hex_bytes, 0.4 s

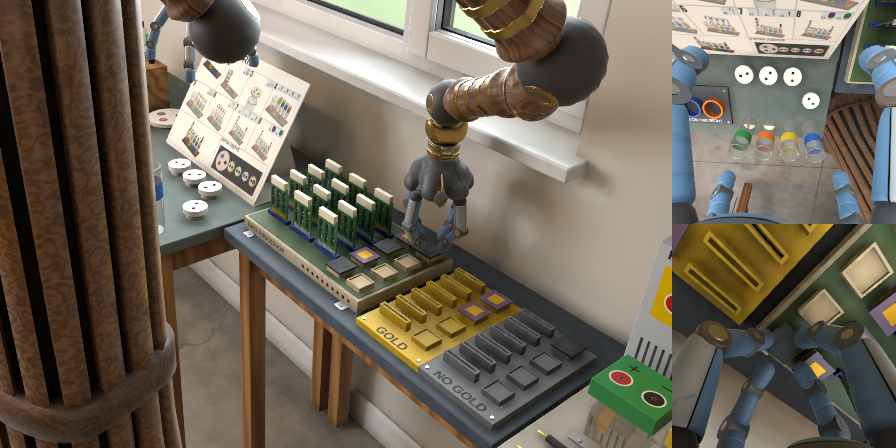R 226 748 1249, 0 100 0, -62 0 78, 40, tips 0 -29 179, 30 0 179, 0 30 179, -29 -1 178. L -259 494 1532, 0 100 4, 100 0 -7, 195, tips 0 110 179, 110 0 179, 0 -110 179, -110 0 179. Base. Camera 791, 2 50 86, 100 -5 0

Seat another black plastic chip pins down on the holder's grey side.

8068088A8800800800CB7800800800800800800800800800800800800800800800800800800000800800800800800800800800800800800800800800800
